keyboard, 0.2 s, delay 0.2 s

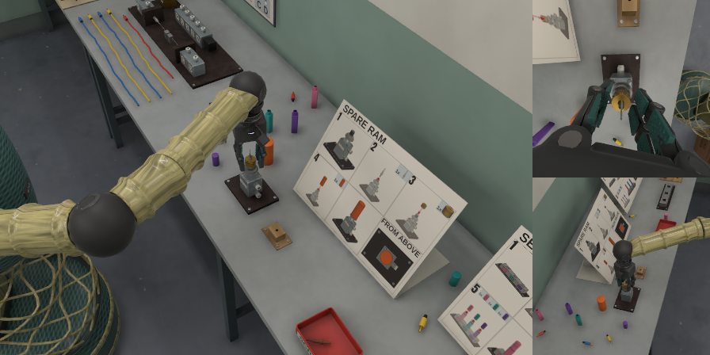R -44 995 982, 0 100 0, -97 0 -22, 38. Base. Camera 1130, 0 74 68, 100 0 0

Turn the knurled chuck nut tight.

> q22
